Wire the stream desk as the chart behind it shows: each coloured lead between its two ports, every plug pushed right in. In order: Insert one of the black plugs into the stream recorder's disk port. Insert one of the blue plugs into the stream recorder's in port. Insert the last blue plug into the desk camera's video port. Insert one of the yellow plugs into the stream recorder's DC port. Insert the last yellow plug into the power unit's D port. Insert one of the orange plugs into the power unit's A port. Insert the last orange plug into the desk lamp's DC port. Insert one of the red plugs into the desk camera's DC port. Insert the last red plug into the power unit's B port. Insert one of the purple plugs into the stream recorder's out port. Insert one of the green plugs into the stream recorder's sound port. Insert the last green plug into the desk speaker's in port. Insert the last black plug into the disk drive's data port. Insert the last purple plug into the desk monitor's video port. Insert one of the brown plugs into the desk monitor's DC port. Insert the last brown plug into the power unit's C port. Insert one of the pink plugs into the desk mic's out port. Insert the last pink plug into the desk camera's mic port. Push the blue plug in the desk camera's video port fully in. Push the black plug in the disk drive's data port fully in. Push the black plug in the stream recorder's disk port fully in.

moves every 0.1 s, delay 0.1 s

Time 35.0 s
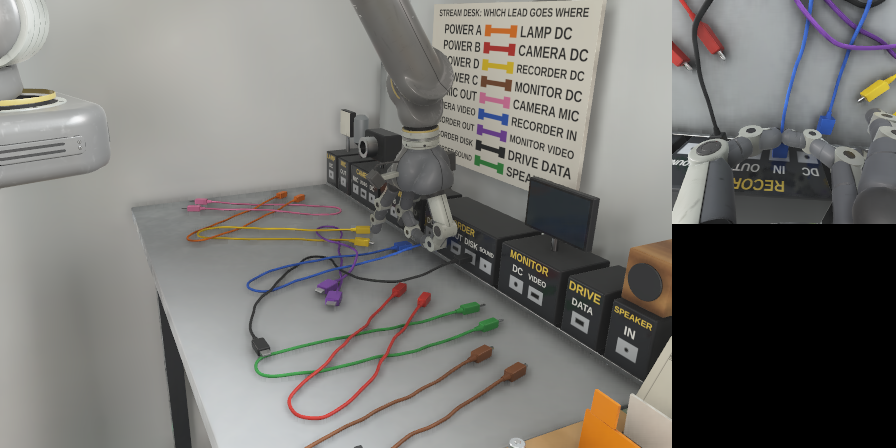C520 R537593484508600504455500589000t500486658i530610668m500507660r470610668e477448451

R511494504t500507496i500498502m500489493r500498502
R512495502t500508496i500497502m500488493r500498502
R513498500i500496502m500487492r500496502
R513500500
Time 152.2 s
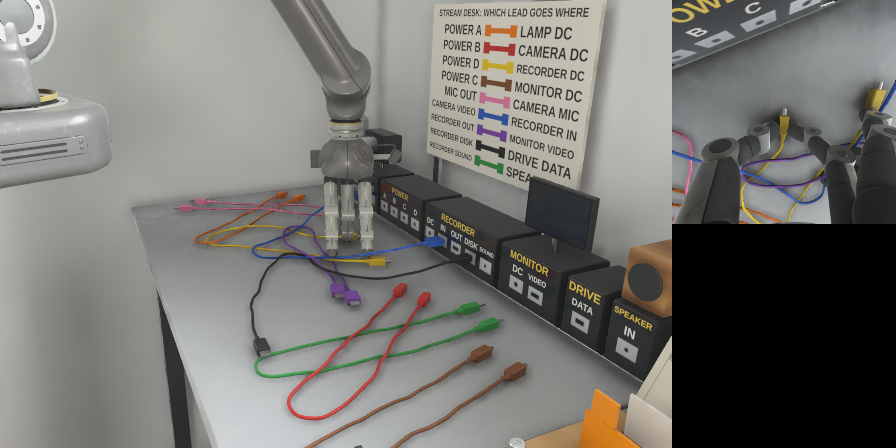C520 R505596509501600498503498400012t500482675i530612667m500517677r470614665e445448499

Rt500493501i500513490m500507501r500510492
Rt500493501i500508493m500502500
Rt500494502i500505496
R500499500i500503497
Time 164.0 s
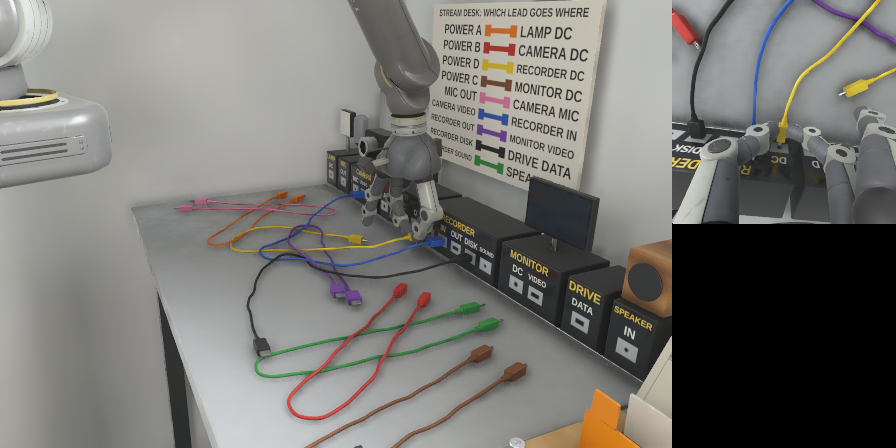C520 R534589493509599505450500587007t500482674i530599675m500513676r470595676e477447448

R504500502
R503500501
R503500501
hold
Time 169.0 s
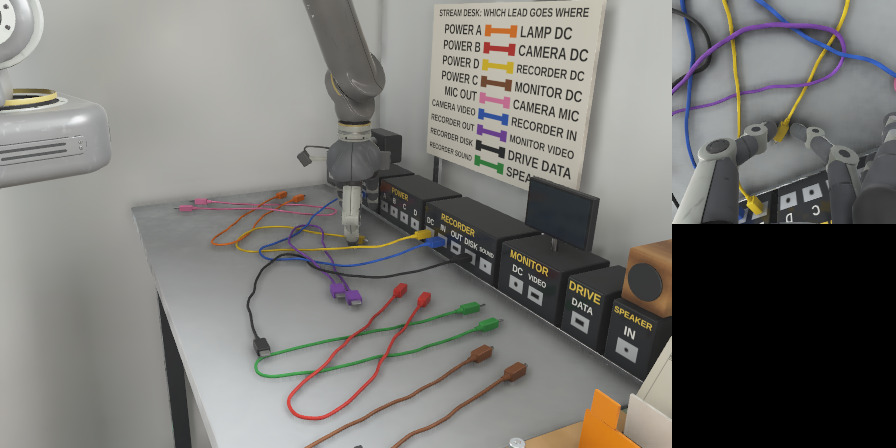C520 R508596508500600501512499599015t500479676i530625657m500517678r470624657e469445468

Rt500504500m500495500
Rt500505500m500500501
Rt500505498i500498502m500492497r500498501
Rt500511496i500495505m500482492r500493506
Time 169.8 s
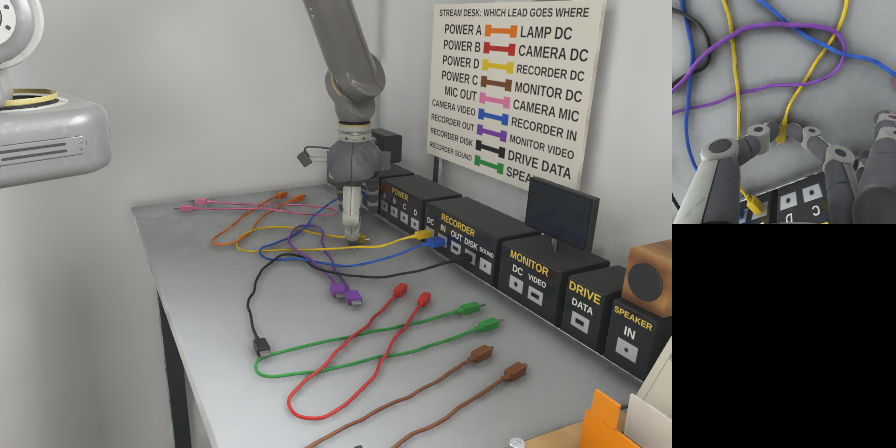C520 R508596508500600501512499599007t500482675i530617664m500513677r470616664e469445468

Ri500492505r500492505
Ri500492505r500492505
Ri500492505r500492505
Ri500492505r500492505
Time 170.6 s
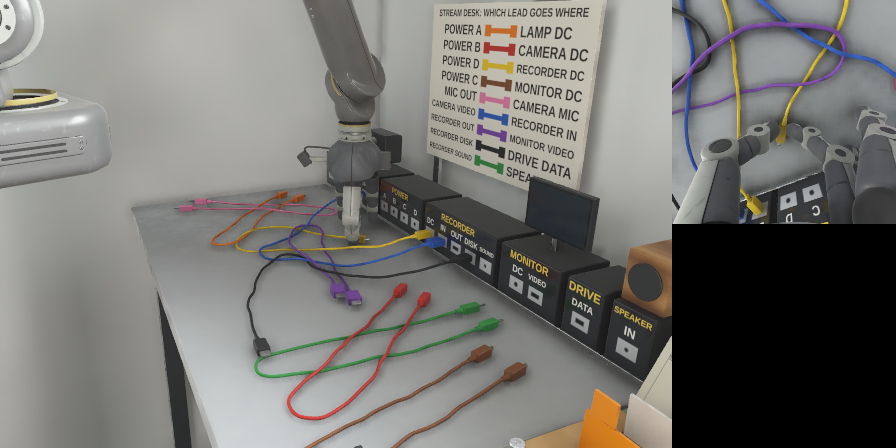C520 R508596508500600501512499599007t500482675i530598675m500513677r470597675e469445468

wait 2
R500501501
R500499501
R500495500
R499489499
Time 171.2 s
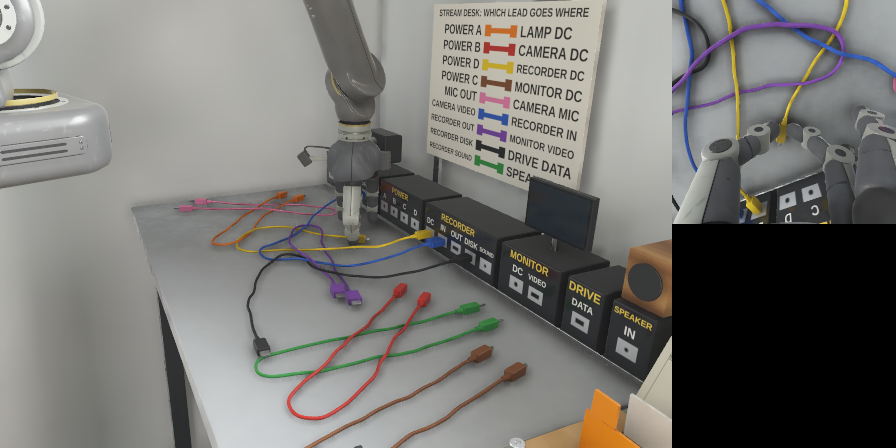C520 R508595509500600501512499599007t500483675i530598676m500513677r470594676e469444467

R500484499e496490491
R501481499500498500500
R507480497500490500500
R513481493500481499500
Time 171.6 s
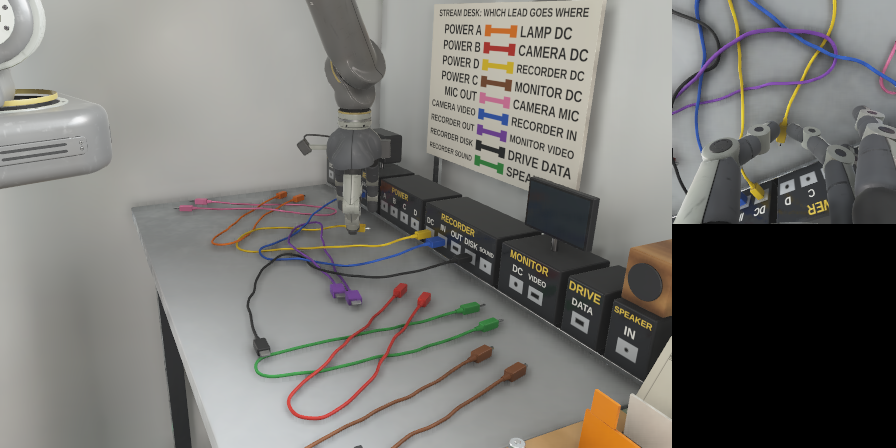C520 R508589508500600502510498599007t500483675i530598676m500513677r470594676e467441464

R519488491499474499500
R522496489499470499500
R524502491499470500500
R525505493500473499500
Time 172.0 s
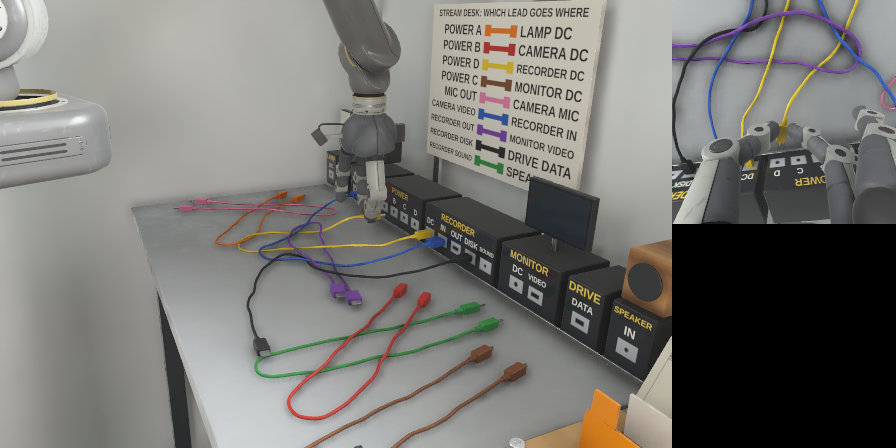C520 R516584504501600501473499596007t500483675i530598676m500513677r470594676e469440457

R521509498500483499500
R515512502500493499500
R509510504
R505505503500499500500
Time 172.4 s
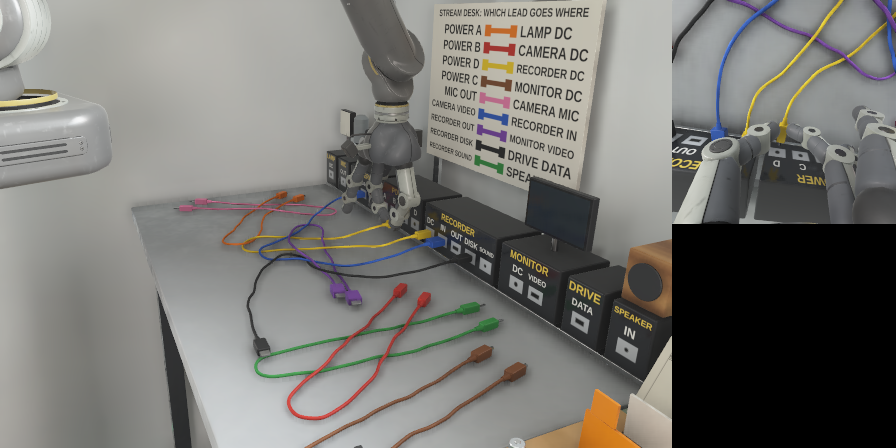C520 R525588503501600501447500585007t500483675i530598676m500513677r470594676e476448454

R503501501
hold
hold
hold
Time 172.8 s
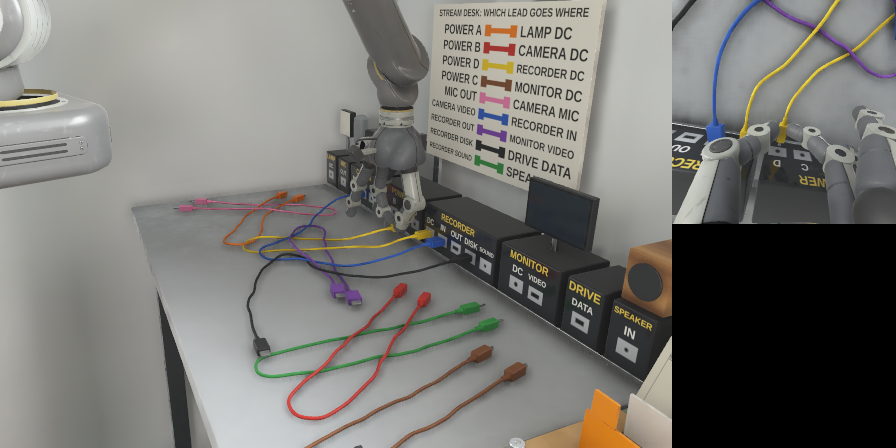C520 R527589504501600501446500584007t500483675i530598676m500513677r470594676e476449454

R501500501500501499500
R503500502500502499500
R505500502500502500500
R506500502
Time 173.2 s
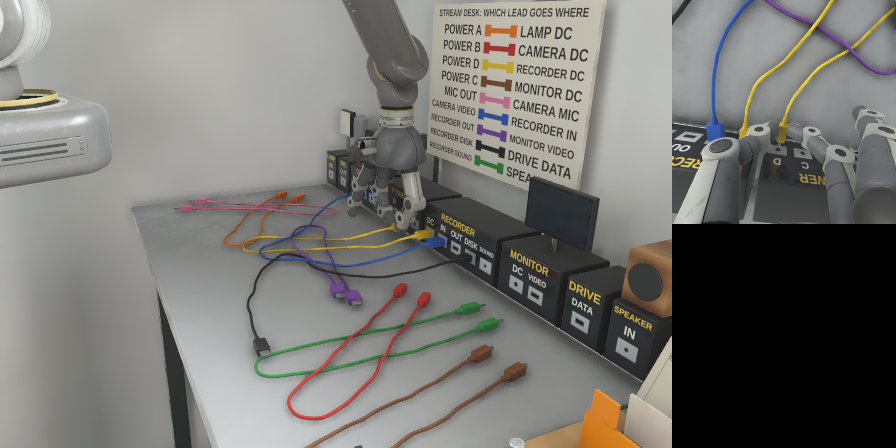C520 R527589504502600501448500585007t500483675i530598676m500513677r470594676e476449455

R505500501
R504500502
R504499502
R504500501
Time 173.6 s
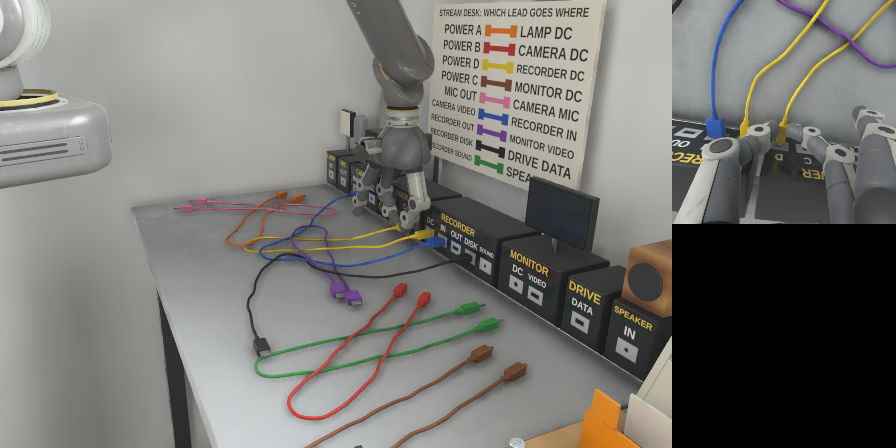C520 R530589505502600501449500586007t500483675i530598676m500513677r470594676e477451455

R503500501
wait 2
R503500501t500518492m500474487
R504500501t500519491m500472485
R506500502500499500500t500520491m500470485
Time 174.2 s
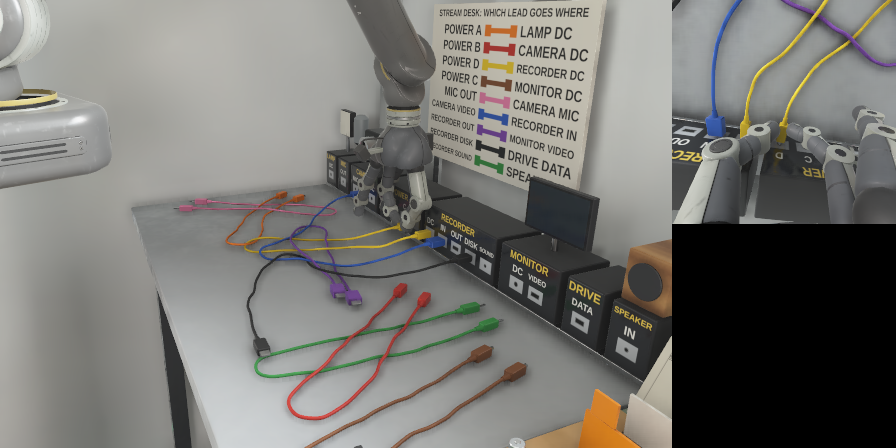C520 R530589505502600501448500586007t500483675i530598676m500513677r470594676e477451455

R507500503
R508500503500498499500i500499500
R509500503500498499500
R509500504500498500500
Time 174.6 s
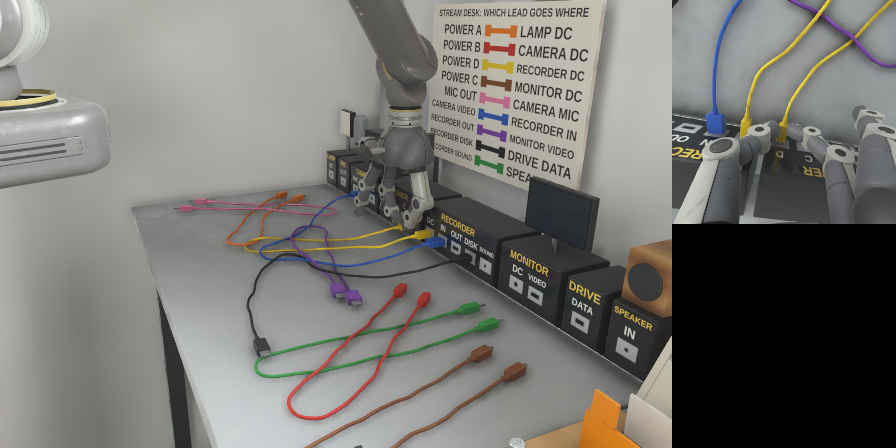C520 R531589505502600501445500584007t500483675i530597676m500513677r470595676e478452455

R509500504i500498501
R508500504500500499500
hold
hold
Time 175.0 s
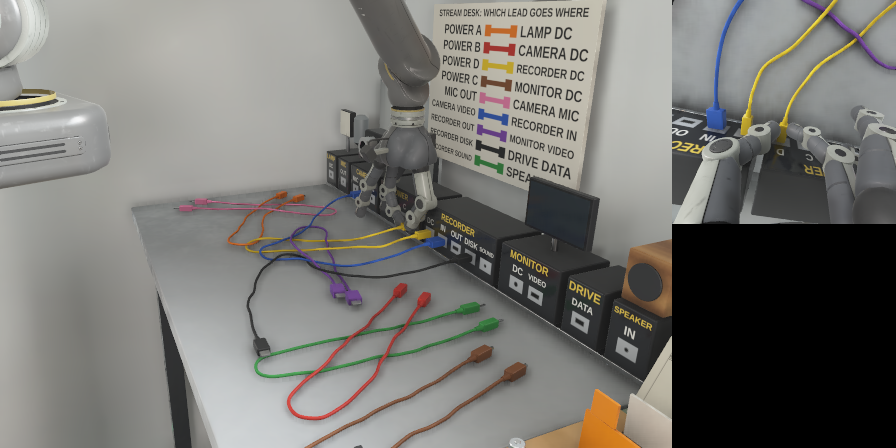C520 R532589506502600501443500582007t500483675i530595676m500513677r470595676e478453455

R503500502
R501500501t500515494m500476489
R500500500t500505498m500492497
Rt500499500m500501500
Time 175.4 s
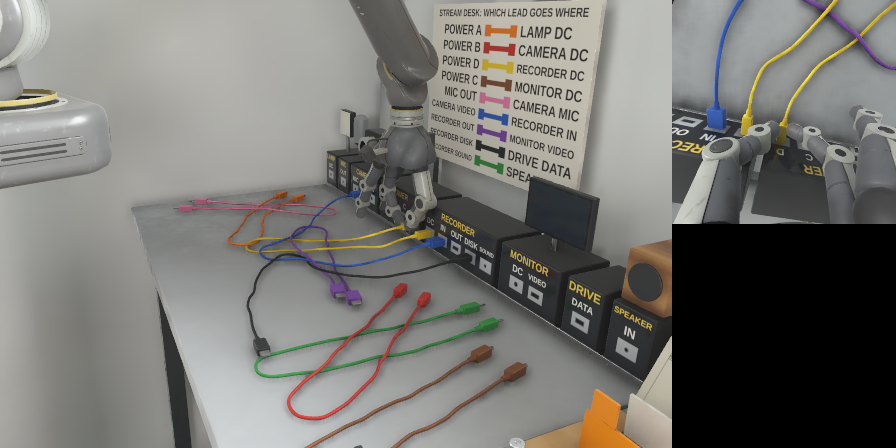C520 R532589505503600501443500582007t500483675i530595677m500513677r470594676e478452455

Rt500498500m500502500
R501500501t500498500m500502500
hold
Rt500499500i500504498m500502500r500505498
R500497500t500499500
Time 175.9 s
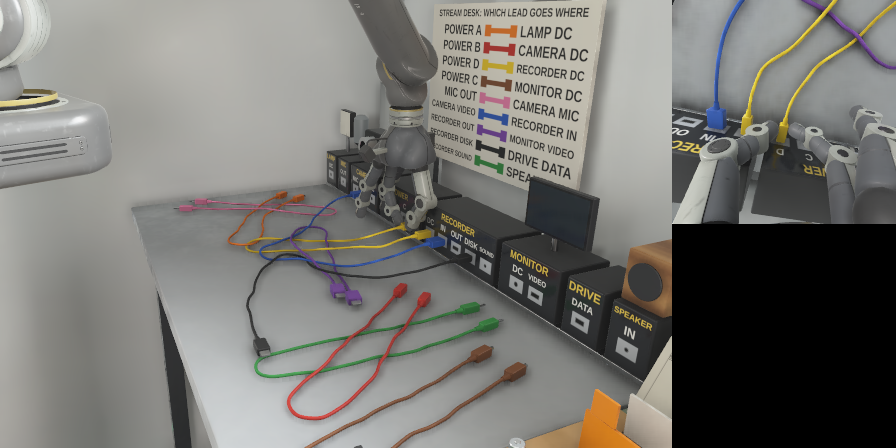C520 R532589505503600501443500582013t500480675i530595677m500517678r470595676e478452455

R497494499r500506497
R492489497t500501500
R485485496500500501500t500501500i500505497r500506497
R476485502500498501500t500499500i500516491r500513493
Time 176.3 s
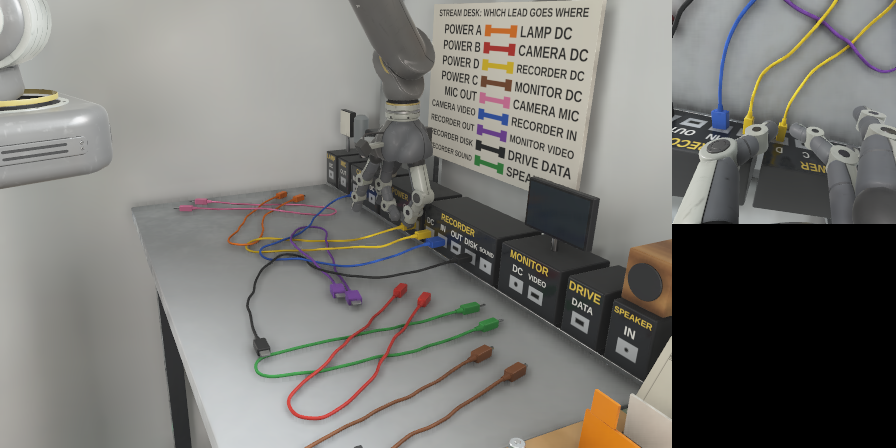C520 R529585505503600501444500583014t500480675i530598675m500518678r470600673e476449454

R470489511500495501500t500497500i500518489m500503500r500514491
R470495525499493500500i500516489r500515490
R473499535499491500500i500511492r500513491
R474501540500490501500i500509493
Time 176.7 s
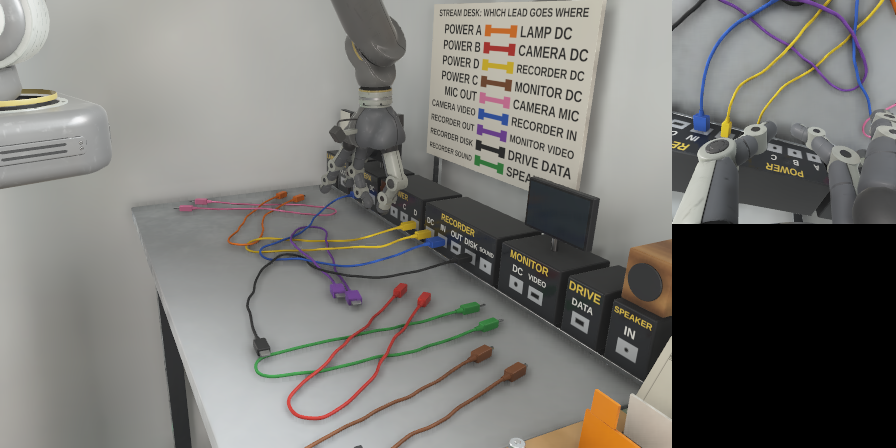C520 R515581514502600501435501576019t500478675i530618663m500520678r470618662e470442459

R473501540500490501500i500506495r500506495
R473501539500490501500i500503497
R473500541500489501500
R473500541500489500500i500504496
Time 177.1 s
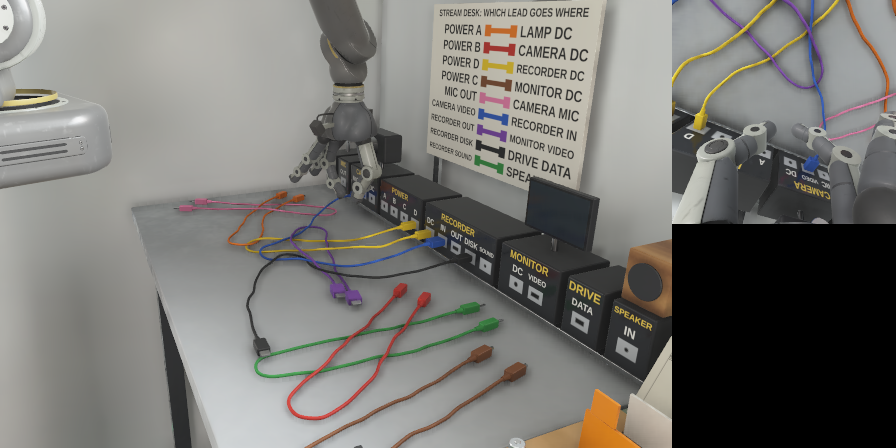C520 R504582530500600501425500566020t500477675i530621660m500521678r470624658e469444466

R473501541500490500500i500505496
R473501540500490501500
R473500540500489501500
R474500540500490500500i500501499
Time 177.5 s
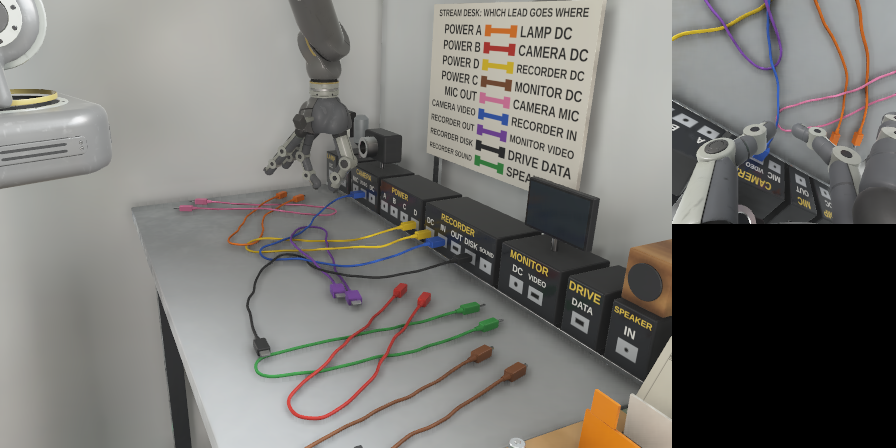C520 R492582548499600501415499553020t500477675i530624657m500521678r470624657e465448477

R474500540500490500500
R474501539500490500500
R476502536501491500500
R483505526501494500500
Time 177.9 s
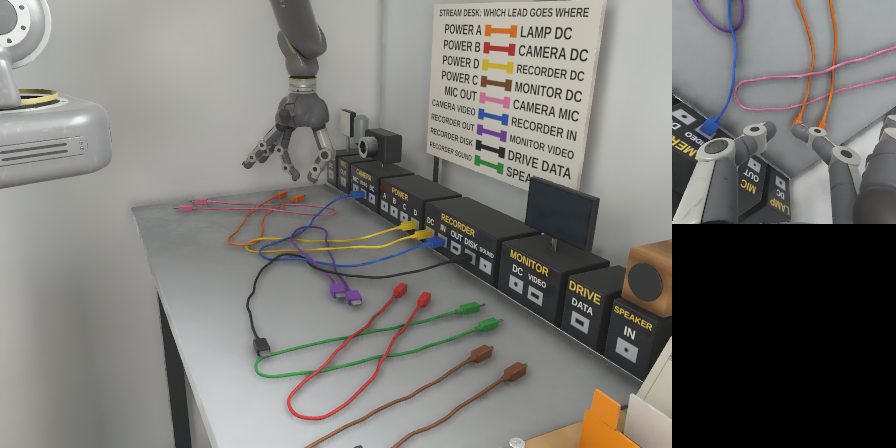C520 R479582568499600500407499537020t500477675i530625657m500521678r470624657e460454491

R491506514500497500500
R497504505500498500500
hold
hold
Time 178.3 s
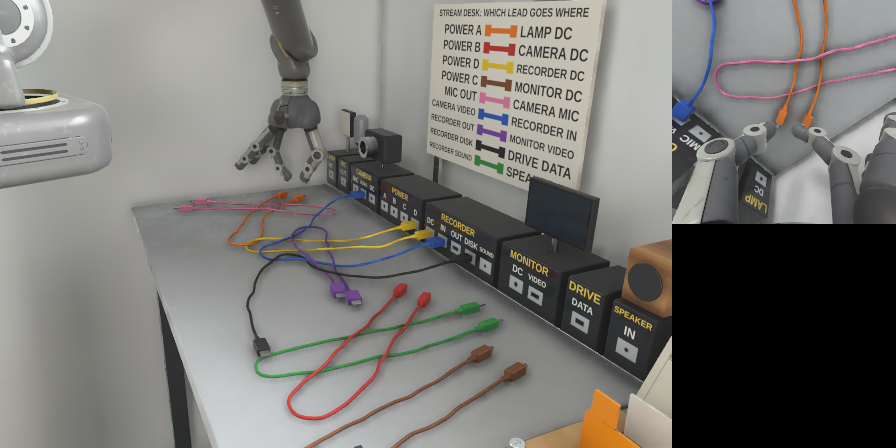C520 R477584572499600500406499534020t500477675i530625657m500521678r470624658e459457494

Rr500502499
R499501500
R499505500r500502498
R499510499500501501500r500503497
R499516498r500505495e506510500
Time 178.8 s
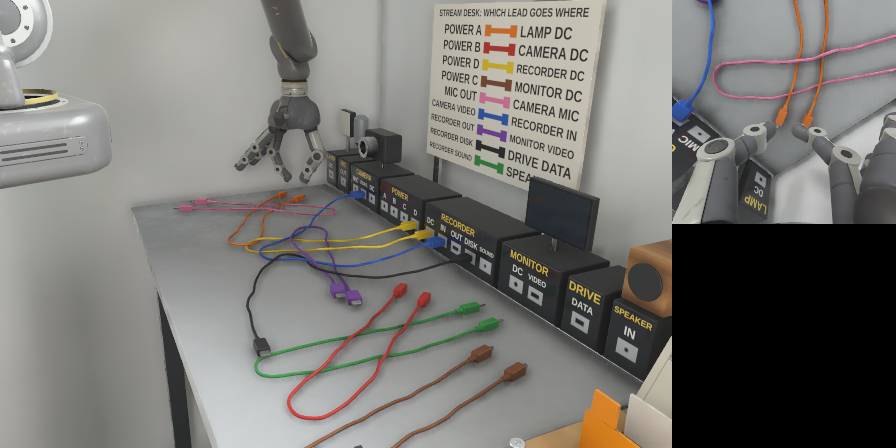C520 R477586572499600500406499534020t500477675i530625657m500521678r470623659e460458494

R500520498501501500500r500504496
R500519498r500503497
R500515499
R499511500
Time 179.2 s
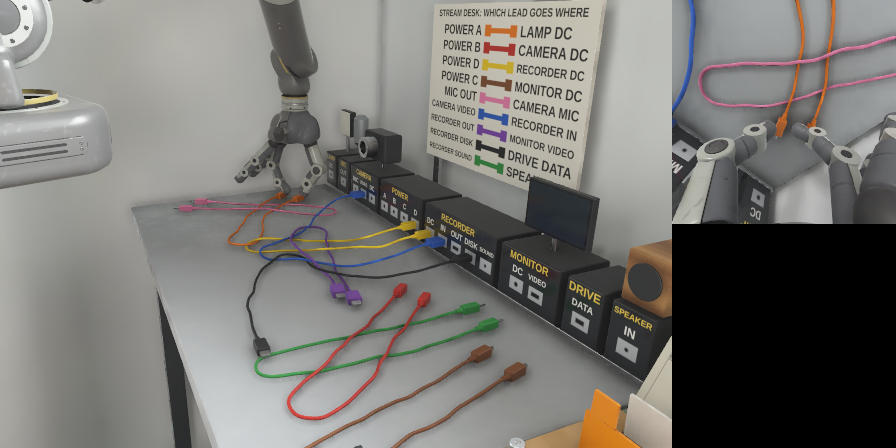C520 R477593571498600501406498535020t500477675i530625657m500521678r470624658e461462495

R500507500r500502498
Rt500499501
hold
Rt500502501m500496500r500502498
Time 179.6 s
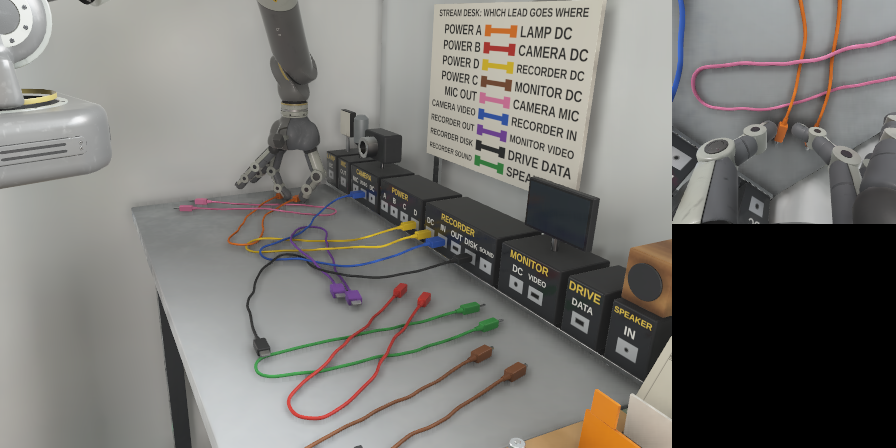C520 R477596571499600501406498535019t500478675i530625657m500521678r470623658e461464496

Rt500503501
Rt500503501m500496500r500502498
Rt500504500m500496500
Rt500504500m500496500
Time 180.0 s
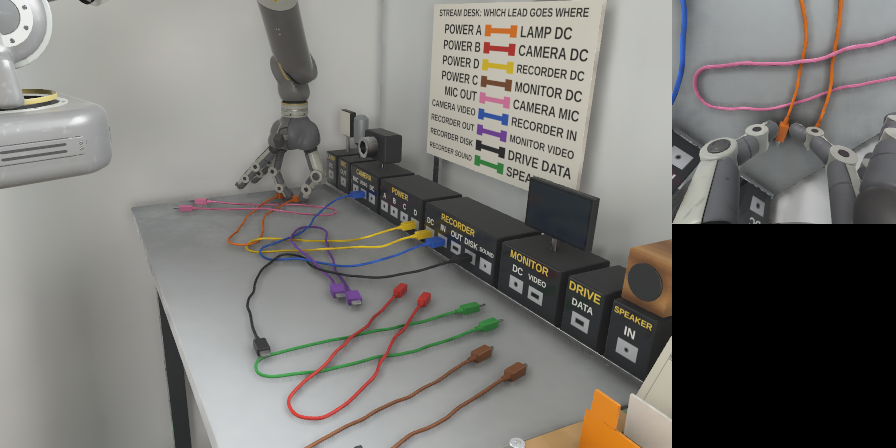C520 R477595571499600501407499535013t500480676i530625657m500517678r470622659e461464496

Rt500505500m500495500
Rt500503499i500499501m500495498r500502498
Rt500509497i500495504m500486494r500499501
Rt500515493i500493506m500477488r500495504
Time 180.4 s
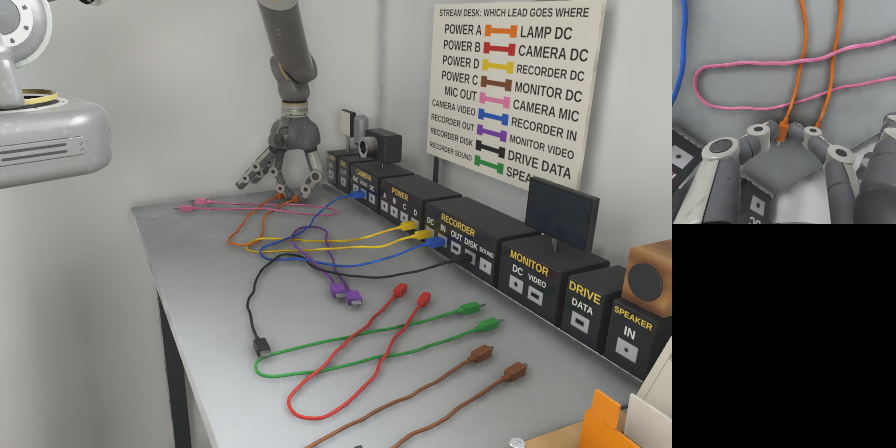C520 R477595571499600501406499535010t500482676i530624658m500514678r470621660e461464496

Rt500516493i500493506m500476488r500492506
Rt500517493i500492506r500491507
Ri500492506r500492506
Ri500492506r500492505
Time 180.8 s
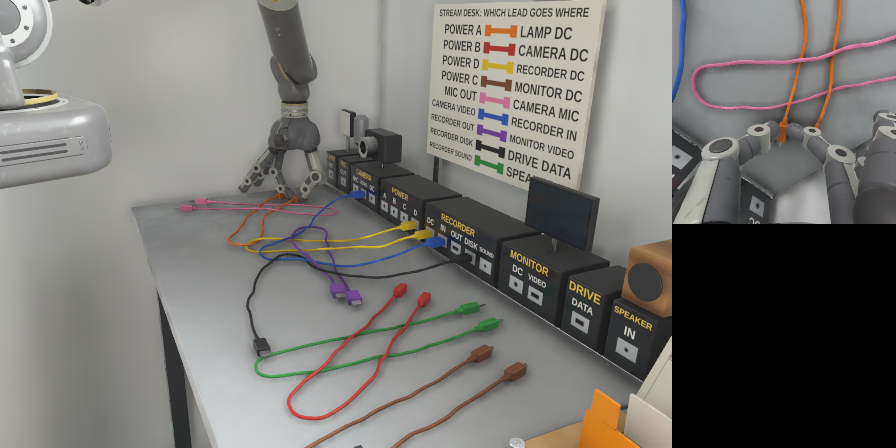C520 R477596571499600501406499535007t500483675i530614665m500513677r470613667e461464496

Ri500492505
Ri500492505r500496503
Ri500493504r500494504
Ri500492504
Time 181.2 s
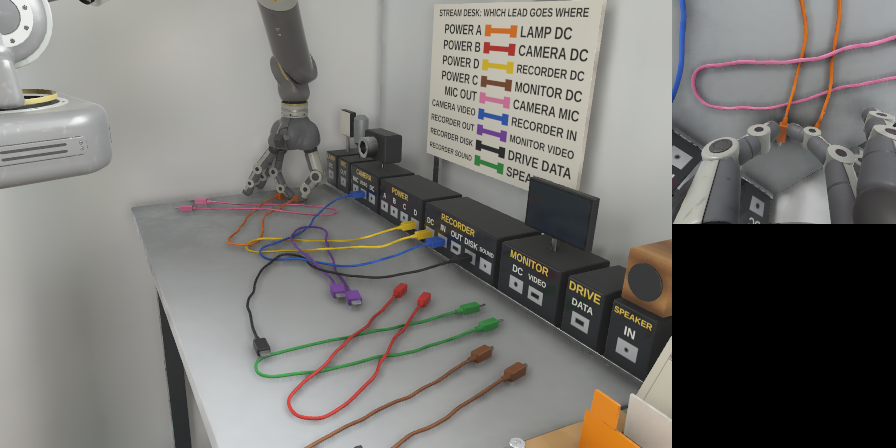C520 R477596571499600501406499535007t500483675i530606671m500513677r470607671e461464496

Rr500499500
R499501500i500494503r500501499
R499499500i500494503r500501499
R499494500r500497501
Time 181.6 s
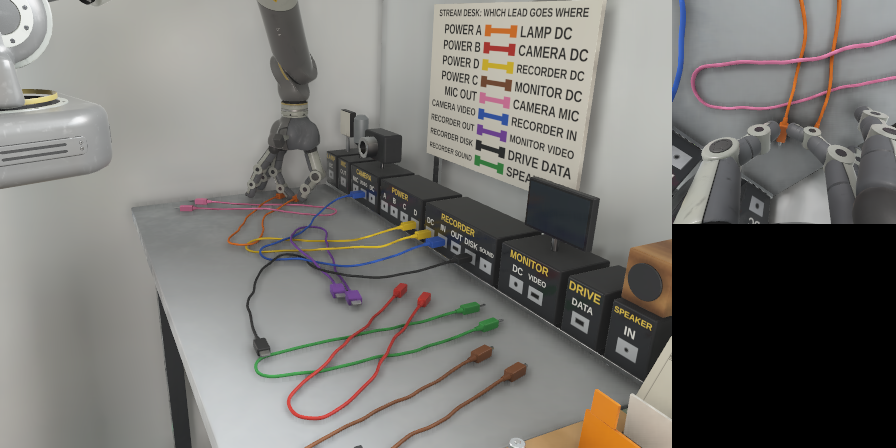C520 R476596571498600501406498535007t500483675i530598675m500513677r470604672e461464496

R500488499
R500482499r500496502
R501480498500501501500r500495502
R507479491500504501500
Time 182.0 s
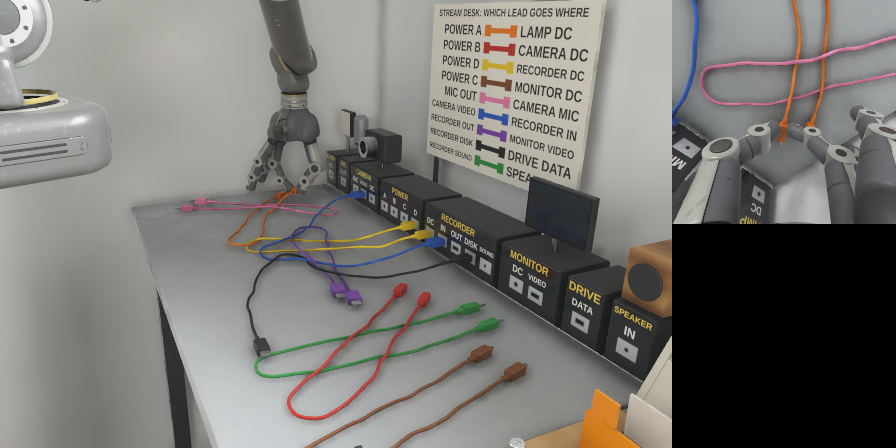C520 R477588571498600501407498536007t500483675i530595676m500513677r470599675e461459493

R513479482500508500500
R519483473501511500500r500498501
R524489467501514501500
R527493464501516502500
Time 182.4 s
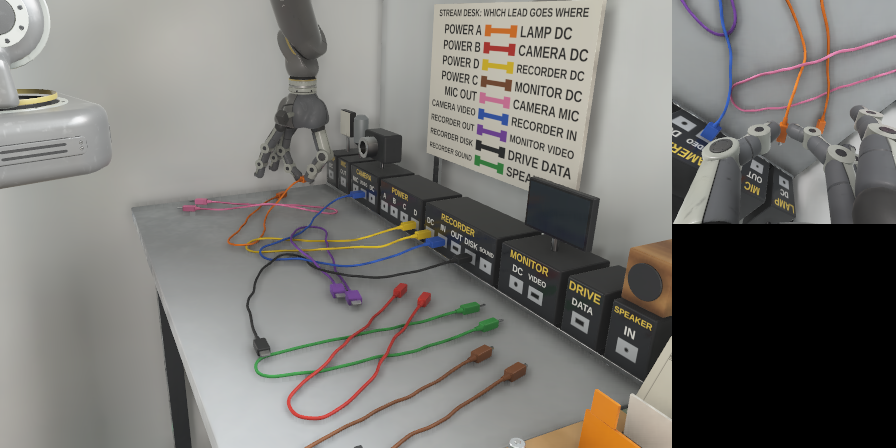C520 R485581560498600503414497551007t500483675i530595676m500513677r470595676e463450484

R528495462501517502500
R529498461502517502500
R530502461503516502500
R530506462504516503500
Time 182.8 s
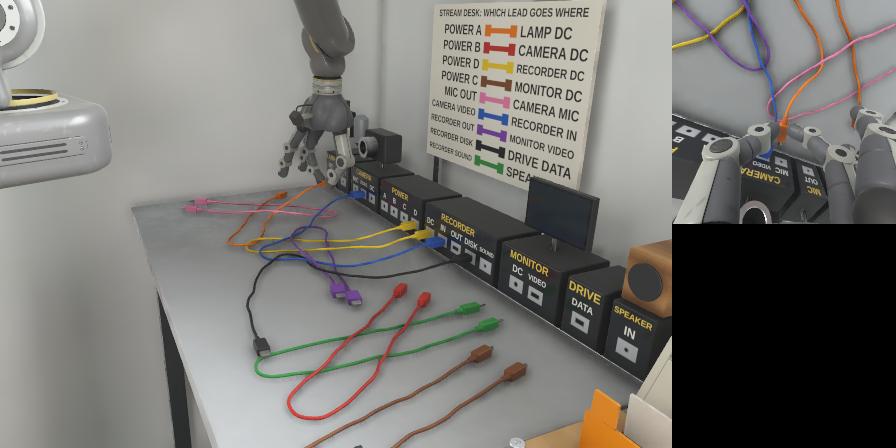C520 R496580545497600507428493569007t500483675i530595676m500513677r470595676e466446474

R528508465504515503500
R526509472504512502500
R524511480503510502500
R520513491502506501500
